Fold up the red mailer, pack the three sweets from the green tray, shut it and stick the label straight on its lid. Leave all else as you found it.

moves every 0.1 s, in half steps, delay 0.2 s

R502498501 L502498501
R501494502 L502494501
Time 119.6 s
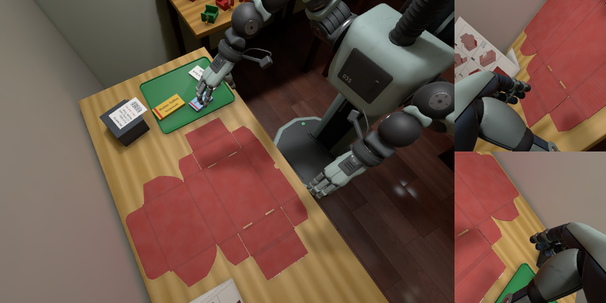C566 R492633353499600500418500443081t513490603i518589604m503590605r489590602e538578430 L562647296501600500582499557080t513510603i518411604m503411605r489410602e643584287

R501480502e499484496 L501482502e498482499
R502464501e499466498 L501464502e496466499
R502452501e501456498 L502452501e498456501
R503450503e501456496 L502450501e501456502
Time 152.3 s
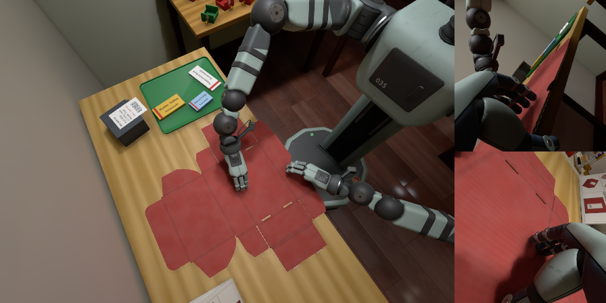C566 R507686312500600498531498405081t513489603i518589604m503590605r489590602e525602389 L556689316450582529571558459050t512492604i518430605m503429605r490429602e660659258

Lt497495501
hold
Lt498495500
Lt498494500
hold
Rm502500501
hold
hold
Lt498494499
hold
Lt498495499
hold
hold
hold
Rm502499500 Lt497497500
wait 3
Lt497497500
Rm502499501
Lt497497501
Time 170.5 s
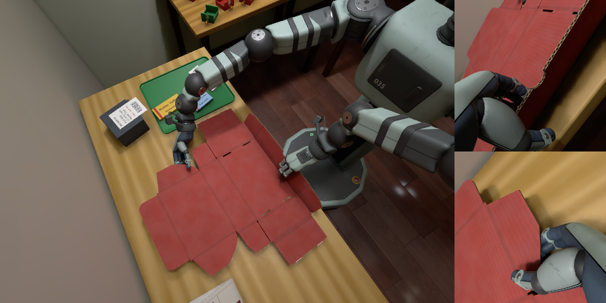C566 R464676315536518409437577489025t513531605i517572605m503565605r490555603e523629395 L550680316501600500593499537038t512485604i518434605m504435605r490436603e599589282

Rt501507497i500495500m500497499r500508500 L505502496501498498500t500503500i500497500m500498500r500497500
Rt502518491i500487500m500493499 L503502497t500506500i500495500m500495500r500495500
Rt504528482i500479497m500490497 L503500497t500502500i500498500m500498500r500498500
Rt504527480i500479496m500490497 L503500497t500505500i500495500m500495500r500495499
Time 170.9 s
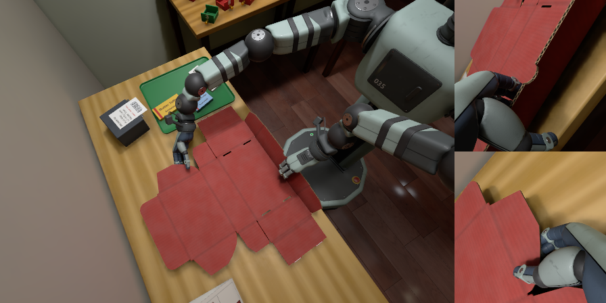C566 R464676315536518409437577489016t513538604i517570605m503564605r490558603e523629395 L551681316502600501593498538047t512490604i518429605m504431605r489431603e600590282

Rt503519486i500481495m500491497r500493498 L505500496500500500500t500502500i500498500m500498500r500498499
Rt502517489r500493498 L505502496t500505500i500495500m500495500r500495500
L503502497499498498500t500502500i500499500m500498500r500498500
Rt502518488i500481495m501493498r500496500 L503502497t500505500i500496500m500495500r500496500
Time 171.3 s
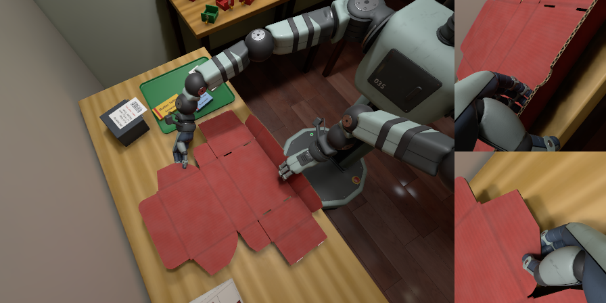C566 R464676315536518409437577490000t515551597i517562605m503556603r490559602e523629395 L551681315502600501593498538055t512494604i518425605m503426605r489427602e600590281

Rt502518487i500480494m501492498 L503500497502500499500t500502500i500498500m500498500r500499500
Rt502519487r500497500 L505500496502500499500t500505500i500495500m500496500r500495500
Rr500501500 L505502496t500502500i500498500m500499500r500498500
L503502497t500505500i500496500m500496500r500495500
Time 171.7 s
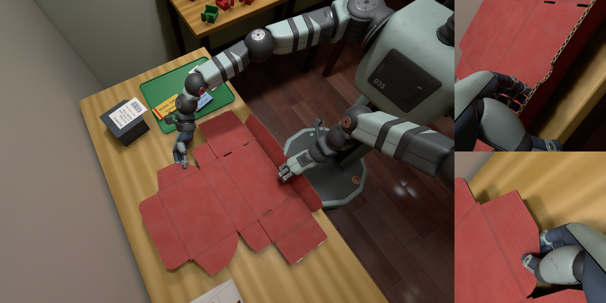C566 R464676315536518409437577489000t516551598i518562605m504556604r490554601e523629395 L551682314503600501592496538063t512498604i518422605m503422605r489423602e600590280

Rt501520486i499479493m500491496r500501500 L503502497500498500500t500502500i500499500m500498500r500498500
Rm500490496r500497500 L505502496t500505500i500495500m500495500r500495500
R507498502 L505504496501500498500t500502500i500498500m500498500r500499500
R509498503 L503512497t501504500i500496499m500495500r500496500e499516490
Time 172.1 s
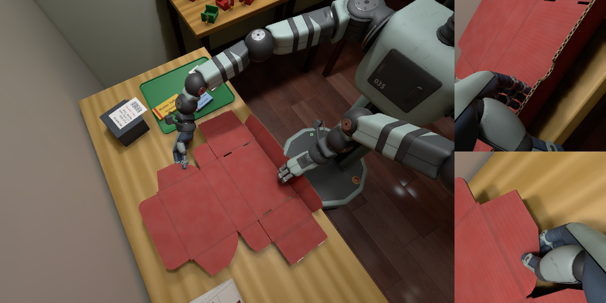C566 R464676315536518409437577490000t516552599i517562605m504556604r490555601e523629395 L551683313504600501592496539070t512502604i518418605m503419605r489419602e600591280

R511500503t501520486i500478493r500503501 L503520497t501506499i500496499m500493500r500494500e494522493
R511502503 L504524499t500506499e491522498
R510502505 L504522501r500495500e492520500
Le496516499
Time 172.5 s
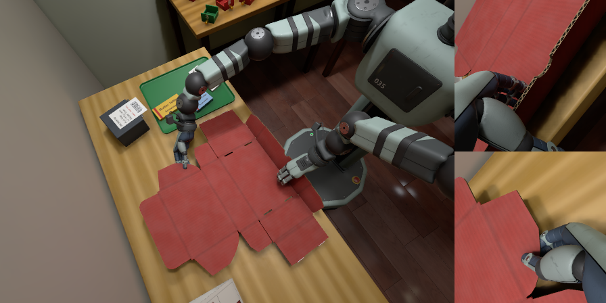C566 R465676315536518409436576490000t515552599i516562605m503556604r490553602e523630397 L551686313505600502592495539080t513507604i518412605m503414605r489413602e599593279

Rt500519486m501488495r500498499 Lt500501500m501495501
Lm501495501
L504512499m501494501
Lm501493501
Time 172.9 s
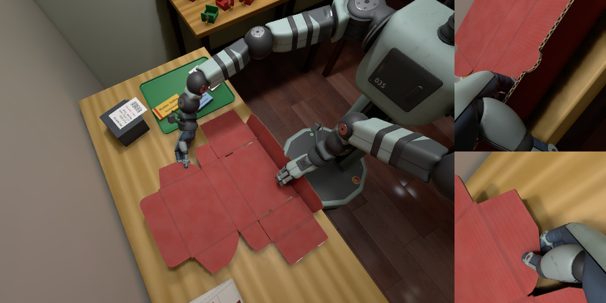C566 R465677316536518408436576490000t515553599i516562605m504557605r490554602e523630398 L551687313503600501592497539080t512511603i518411604m503414604r489410602e599594280

L504514499m501492501
L504520499m501491501
R508490500500498500500t500518487r500499500 L504526499
R514472506498492507500 Lm501489501
R521458513494486514500t500518487i501478494m500486494r501497499 Lm501488501
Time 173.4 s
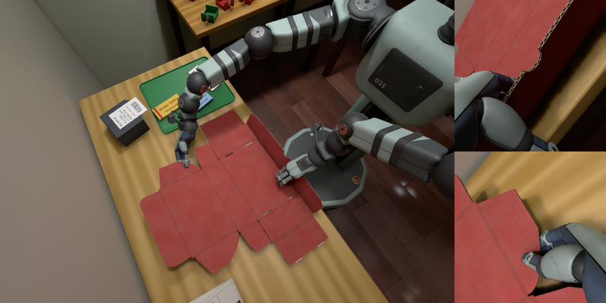C566 R465676316536518408436576490000t515553599i516562605m504558605r489554601e523630398 L551687313502600500592498539080t512511603i518411604m503414605r489410602e599595280

R524454518493482519500 Lm501487500
R529456520492478523500 Lm501486500
R530462522493478525500t500520486i499481494r500492498 Lm501486499
R529470520494478527500e503500545 Lm501485499
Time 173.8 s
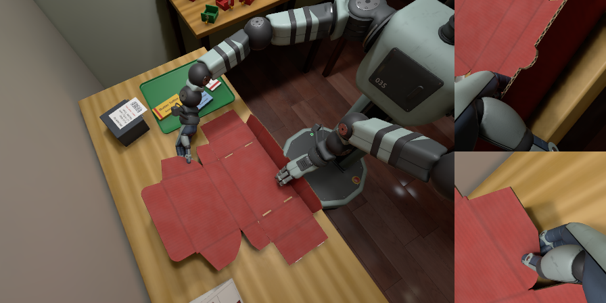C566 R469669319542519411430569482000t514551600i518561605m503559605r490557602e522628407 L551687313501600500592499539080t512511603i518411604m503414606r489410602e598595280

R529478520492478528500
R529482520492478528500t502522484i498484495r501492497 Lm501484498
R530484522492480530500
R532488522492482530500 Lm501483498
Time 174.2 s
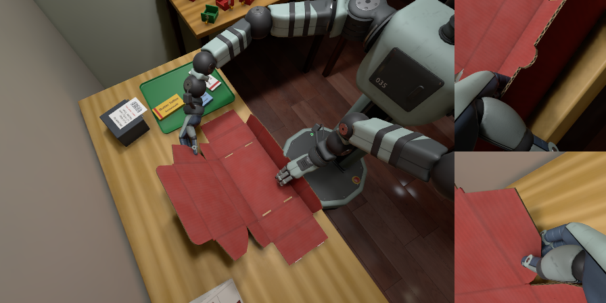C566 R476662324551524417420549465000t513550601i519559605m503559606r489558603e523628420 L551687313501600500592500539080t512511603i518411604m503414606r489410602e598595280

R532492524490484528500 Lm501482498
R535496525488486529500 Lm501482497
R535498527488488531500
R538502528488490531500t504523484
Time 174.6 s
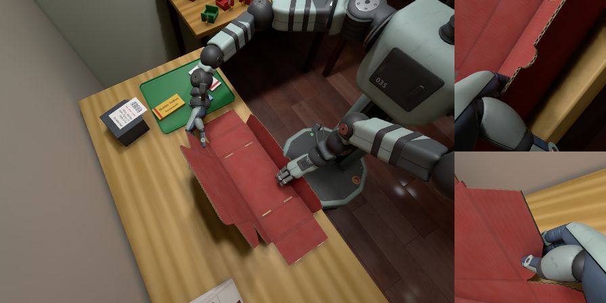C566 R483659328554529421416527452000t512549601i518559604m503559606r489557602e526629431 L551687313501600500592499539080t512511603i518411604m504405605r489410602e598595280

R540508530486492531500 Lm500502501
R543512531486496531500 Li499500500m500505502
R543518531486500529500 Lm500508502
R545524530486502529500t504525482i499486496m501484492 Lm500511503
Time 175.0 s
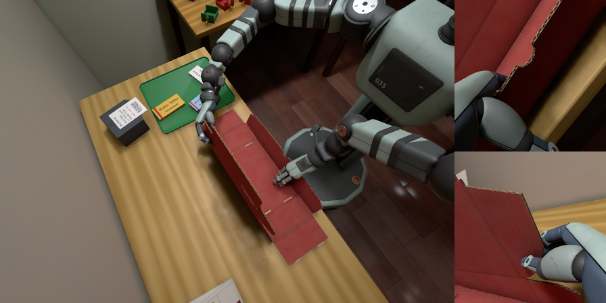C566 R491659333552533421416500445000t512549601i518559604m503559606r489557602e531631441 L551688313501600501592499539080t512511603i518410604m504396602r489410602e598595279

R545528530486504529500 Lm500513503
R545534530488504529500 Lm500514504r501500500
R545544530490506528500 Lm500517504
R542548529492508528500 Lm500518504
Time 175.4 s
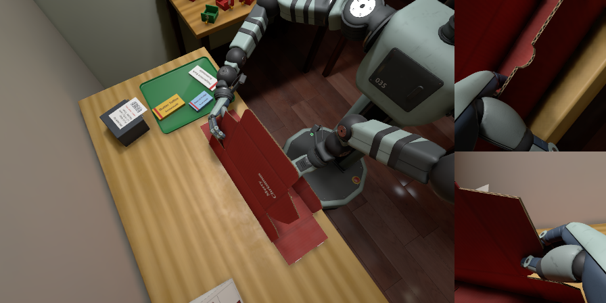C566 R500663339542534416418474449000t512548601i518558604m504560606r489559602e536633449 L551688313501600501592499539080t512511603i517411604m504398602r489410602e598595279

R535546525492508523500t506526481i499489497r501491497 Lm500520504
R525536520496508516500 Li500499500m500521504
R512522513500504506500 Lm500522504
L509516502503498491500m499522504
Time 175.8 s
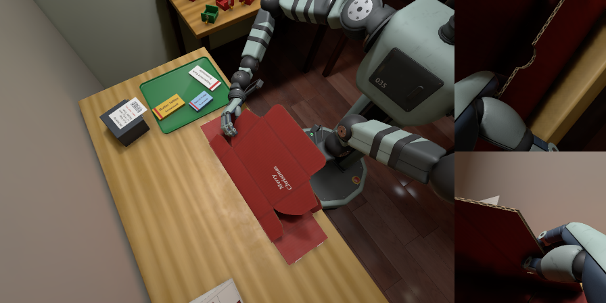C566 R508671344531534411423454456000t511548601i518557604m505561606r489561603e539637451 L551688313501600501592499539080t512511603i517412605m504402603r490410602e599595279

L511518501i500497499m499522504
Rt508527481i499490498r501490497 Lm499522503
Li500497499m499521503
Li500499500m499520503
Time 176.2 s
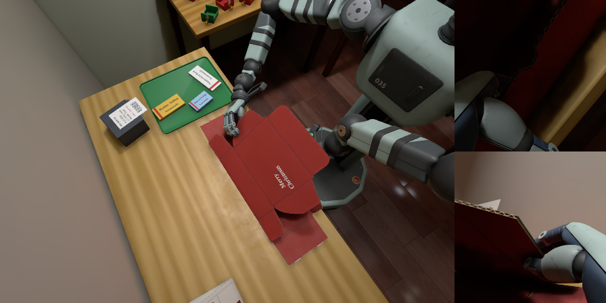C566 R509672344530533410424451457000t511548601i518557604m505561606r489562603e539637451 L550687313500600500592500539080t512511603i517411604m504408604r490410602e598595280

R494502502507500494500t505516491i500494499m499489496r500494498e504498505 Li500501500m498518503
R484488494514496485500t500502500i500499500m500499500r500499500 Lm498515503
R471476488520494477500t500499500i500501500m500501500r500501500 Lm498513503
R460468479523494472500 Lm498512503
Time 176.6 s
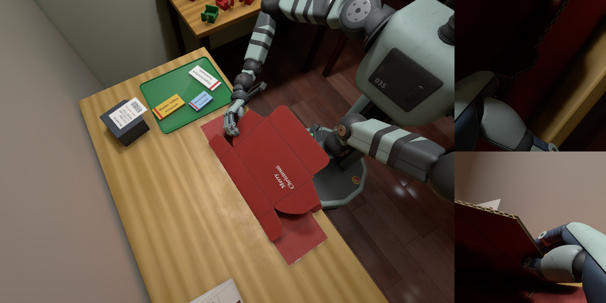C566 R508671344531534411423454455000t512547602i518557605m505561606r490561602e539636452 L550687313500600500592500539080t512511603i517411604m504415605r490410602e598595280

R453468475525494472500t500500499i500502500m500501500r500503500 Lm499511504
R452468473524494474500t500499499m500501500 Lm499510504
R452470471524496476500t499496500i500504500m500505500r500505500 Lm499509503
R447476468527500477500t500484501i499510500m499507499r500507500 Lm498508503
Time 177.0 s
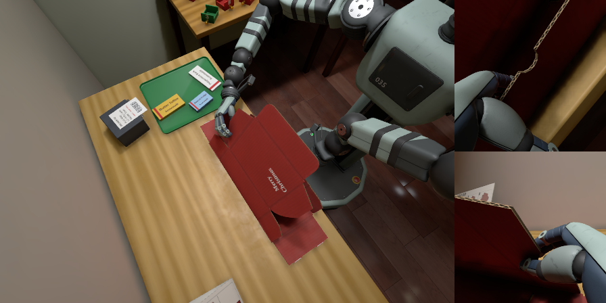C566 R500664340543540419419478446003t512545602i518560605m505563606r490563603e535631448 L550687313500600500592500539080t512511603i517411604m503415606r490410602e598595280

R439484470530502481500t500476503i499516500m499509500r500509500 Lm498507503
R427496478530504489500t501472502i499515500m499510499r500510500 Lm498506502
R419508489529506498500t501487501i500501500m499500499r500499500 Lm498505502
R420514497528506508500t501492500i500498500m499500499r500500499 Lm498504502
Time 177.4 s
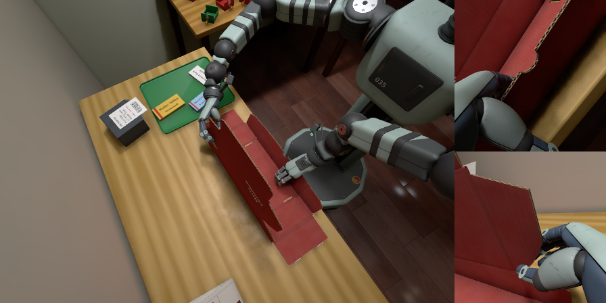C566 R487660334550548428417502444030t512529604i517572605m504571606r489571603e527626435 L550687313500600500592500539080t512511603i517411604m503415606r490410602e598595280

R430516504524506518500t500494500i501500500m499502500r500502499 Lm498503502
R449514511520502525500t500492500i500505500m500505500r500506500e493492469 Lm498502502
R463514515517500528500i500504500r500504500 Lm498501502
R469514516513500529500i500501500m500501500r500501500 Lm498501502
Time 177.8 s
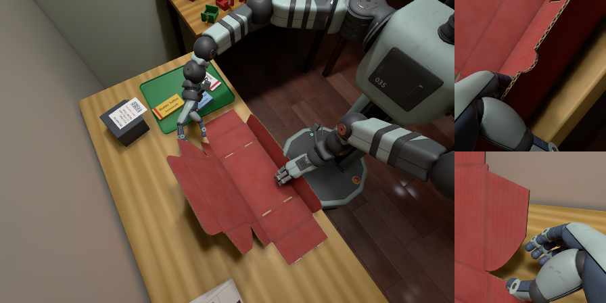C566 R470664335543564437415506448045t512516604i518574605m503574605r489574602e523622424 L550687313500600500592500539080t512511603i517411604m503415606r490410602e598595280

R476510511511500522500i500498500m500499500r500498500 Lm498500502
R489506503505500511500i500497500m500497500
Ri500497500m500497500r500497500 Lm498499502
Ri500497500m500497500r500497500
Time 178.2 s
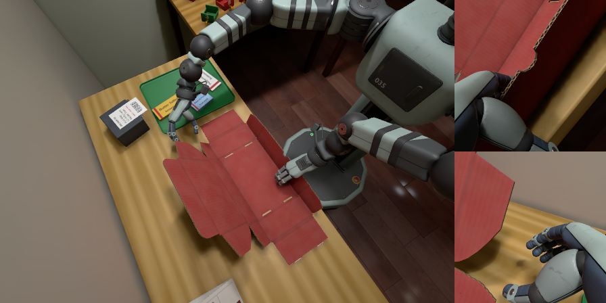C566 R464666339531576443415495448052t512511604i518576605m503576605r489575602e523622423 L551687313500600500592500539080t512511603i517411604m503413606r490410602e599595280

Ri500497500m500497500r500497500 Lm498498502
Ri500497500m500497500r500497500
R501500498i500497500m500497500r500497500 Lm498497501
R503500495i500497500m500497500r500497500
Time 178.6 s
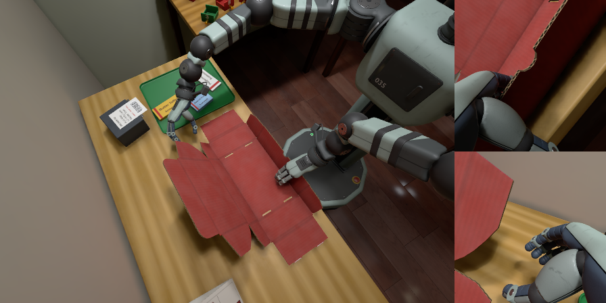C566 R464666339530577443415494448048t512511604i517572605m503572605r489572602e523622423 L551687313500600500592500539080t512511603i517411604m503413606r490410602e599595280

Ri500497500 Lm498496501
R501502496
Lm498496501
hold
